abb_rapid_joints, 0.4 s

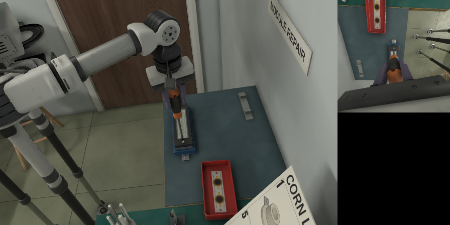R joints 105 111 -81 110 -67 91 106, 549 -320 217, -1 0 -100, -99 16 1, 31. Torso joints 672. Camera 358 -880 759, 20 69 -70, 89 -43 -16
MoveAbsJ [104.6,110.7,-81.5,110.1,-67.4,90.7,106.1], vmax, fine, tool0;
g_MoveTo 31.4;
Set_torso [672.0];

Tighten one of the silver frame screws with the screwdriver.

MoveAbsJ [102.9,106.8,-75.4,109.8,-68.9,97.2,65.3], vmax, fine, tool0;
g_MoveTo 21.8;
